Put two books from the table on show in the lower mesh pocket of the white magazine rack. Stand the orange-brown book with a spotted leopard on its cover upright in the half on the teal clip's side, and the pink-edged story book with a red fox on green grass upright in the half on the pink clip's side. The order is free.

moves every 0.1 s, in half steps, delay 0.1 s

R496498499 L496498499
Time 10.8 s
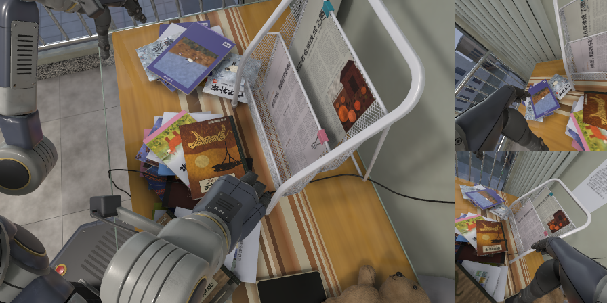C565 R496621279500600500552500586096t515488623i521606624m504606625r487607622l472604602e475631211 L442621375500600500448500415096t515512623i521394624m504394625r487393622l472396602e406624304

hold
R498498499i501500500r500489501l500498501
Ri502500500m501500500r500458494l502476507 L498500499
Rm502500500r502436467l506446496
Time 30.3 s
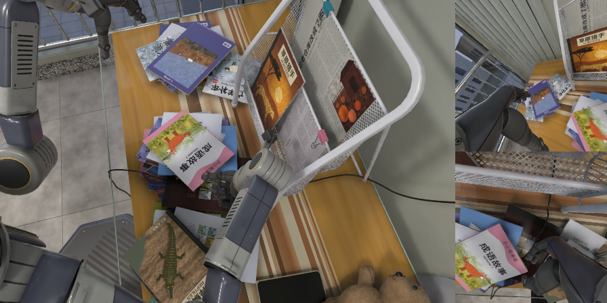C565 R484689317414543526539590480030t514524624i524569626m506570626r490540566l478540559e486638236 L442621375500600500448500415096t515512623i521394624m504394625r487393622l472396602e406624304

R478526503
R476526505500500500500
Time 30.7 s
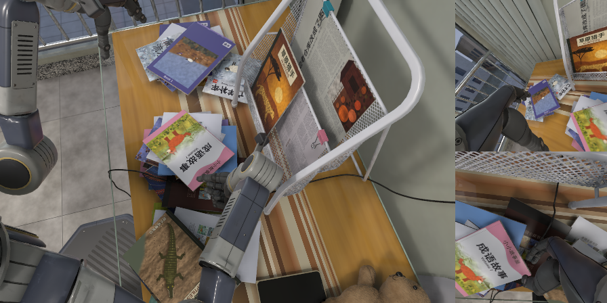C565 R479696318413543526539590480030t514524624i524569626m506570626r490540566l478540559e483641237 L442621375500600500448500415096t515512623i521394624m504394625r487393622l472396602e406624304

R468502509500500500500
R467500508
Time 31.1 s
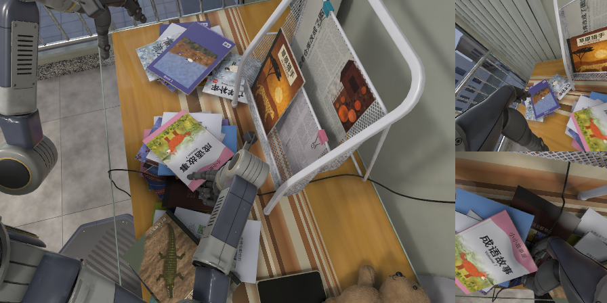C565 R473696320413543526539590480030t514524624i524569626m506569625r490540566l478540559e483642237 L442621375500600500448500415096t515512623i521394624m504394625r487393622l472396602e406624304

R485498504
hold
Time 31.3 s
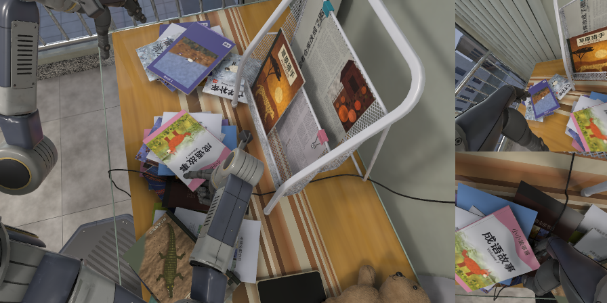C565 R471696321413543526539590480030t514524624i524569626m506569625r490540566l478540559e482643237 L442621375500600500448500415096t515512623i521394624m504394625r487393622l472396602e406624304

hold
Rt501504500i500495500m500497500
Rt501506500i500493500m500495500
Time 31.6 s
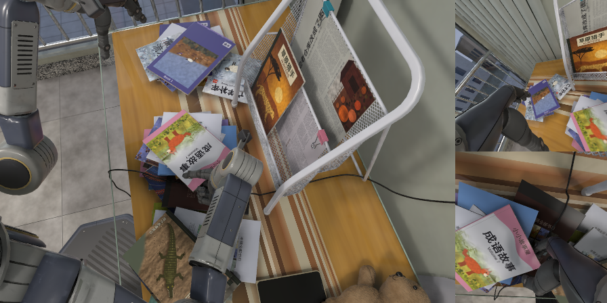C565 R471696321413543526539590480029t515525624i524568626m506568625r490540566l478540559e482643237 L442621375500600500448500415096t515512623i521394624m504394625r487393622l472396602e406624304

Rm500495500
Rt500505500i500495499m500495500
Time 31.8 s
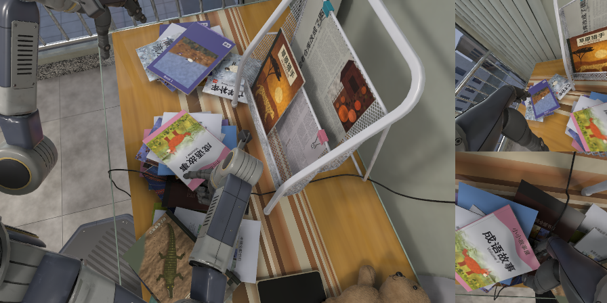C565 R471696321413543526539590480020t515529624i524564626m506565625r490540566l478540559e482643237 L442621375500600500448500415096t515512623i521394624m504394625r487393622l472396602e406624304

Rt500504500i500499499m500495500
R497498500t500504500m500495500
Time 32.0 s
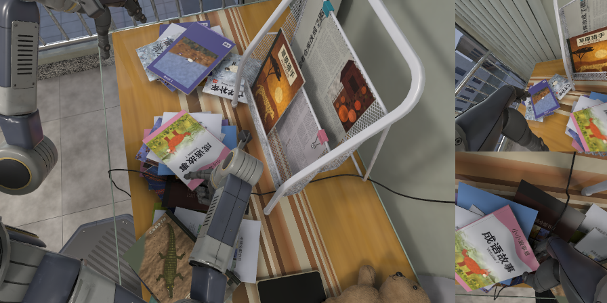C565 R471696321413543526539590480017t515531624i524563626m506563625r490540566l478540559e482643237 L442621375500600500448500415096t515512623i521394624m504394625r487393622l472396602e406624304

Rt500504500m500494500
Rt500504500m500500499
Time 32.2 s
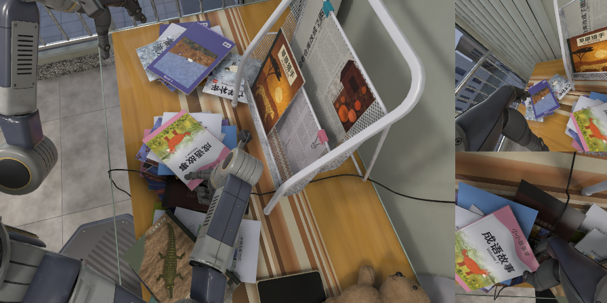C565 R471696321413543526539590480013t515533624i524563625m506561626r490540566l478540559e482643237 L442621375500600500448500415096t515512623i521394624m504394625r487393622l472396602e406624304

Rt500504500m500501499
Rt500504500i500501500
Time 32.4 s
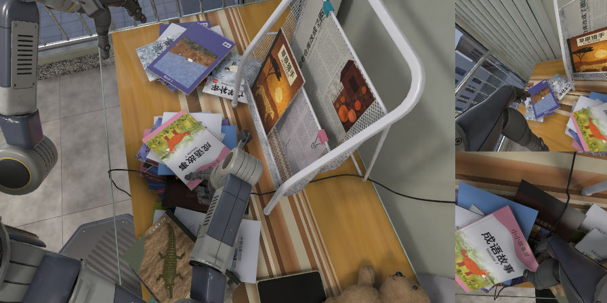C565 R471696321413543526539590480011t515536624i524563625m507561625r490540566l478540559e482643237 L442621375500600500448500415096t515512623i521394624m504394625r487393622l472396602e406624304

Rt500504500
Rt499504500
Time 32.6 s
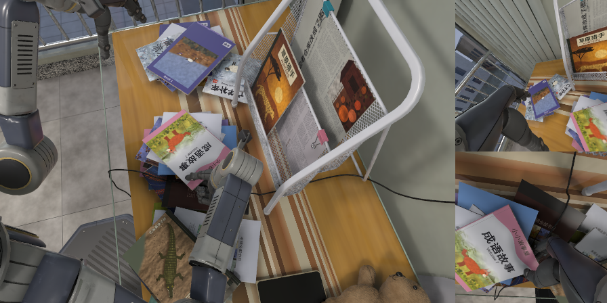C565 R471696321413543526539590480010t516538624i524563625m507562626r490540566l478540559e482643237 L442621375500600500448500415096t515512623i521394624m504394625r487393622l472396602e406624304

Rt499504500
Rt500502499i499499500m500498499
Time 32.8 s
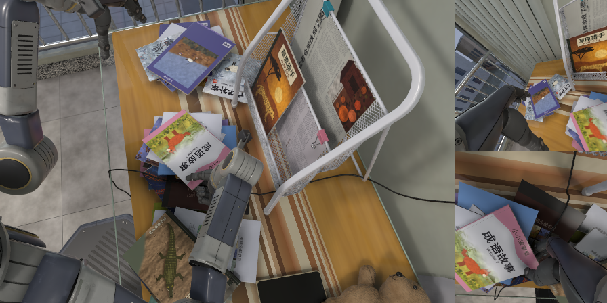C565 R471696321413543526539590480007t515541624i524564625m507562626r490540566l478540559e482643237 L442621375500600500448500415096t515512623i521394624m504394625r487393622l472396602e406624304

Rt501511495i499494498m499493497r500500498l501500499
Rt503521489i498489496m499488494r500500497l501500497
Rt503520490m499488495
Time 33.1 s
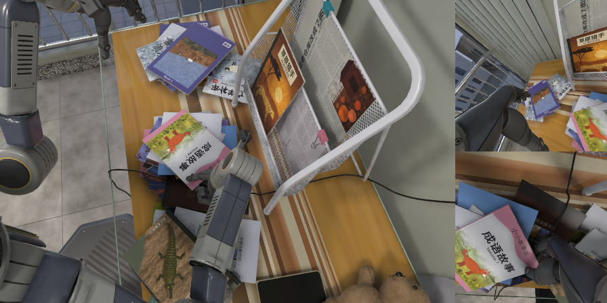C565 R471696321413543526539590480004t515543623i523562625m506561625r490540565l478540559e482643237 L442621375500600500448500415096t515512623i521394624m504394625r487393622l472396602e406624304

Ri499491497r500500497
Ri499490497m499488494r500500497l501501498
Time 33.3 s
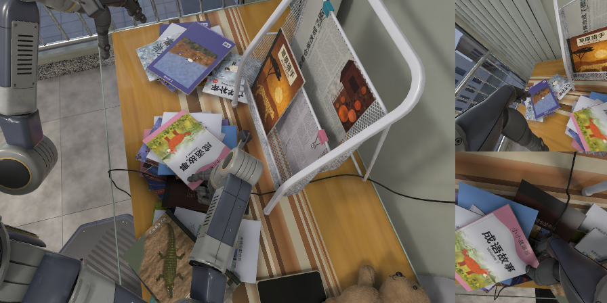C565 R470696321413543526539590480000t515546622i523561624m506561625r490540563l479540557e482643237 L442621375500600500448500415096t515512623i521394624m504394625r487393622l472396602e406624304

Rt503519491m499487494l501501498
Rr500500497l500501498
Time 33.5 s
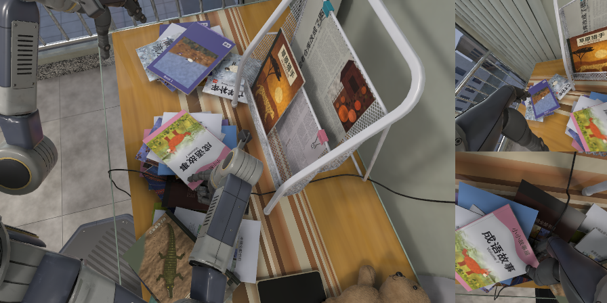C565 R471696321413543526539590480000t515545622i524561624m506560625r490540561l479540555e482643237 L442621375500600500448500415096t515512623i521394624m504394625r487393622l472396602e406624304

Rt503520490i498490496l500500498
Rt503521489i498489496m500487494r500501497l500500498
Rm500486494l500501498
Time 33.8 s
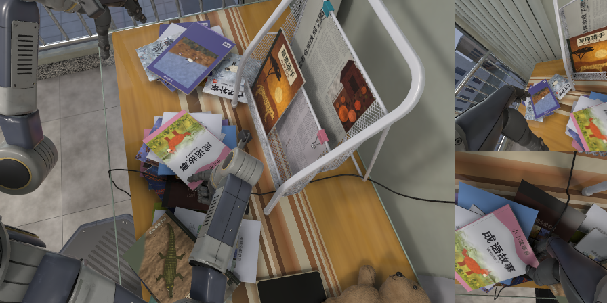C565 R471696321413543526539590480000t515545622i523560624m506560625r490540559l479540553e482643237 L442621375500600500448500415096t515512623i521394624m504394625r487393622l472396602e406624304

Rt503522489r500501498l500501498
Ri498488496m499486493r500501499
R500500500t503523488r500501499
hold
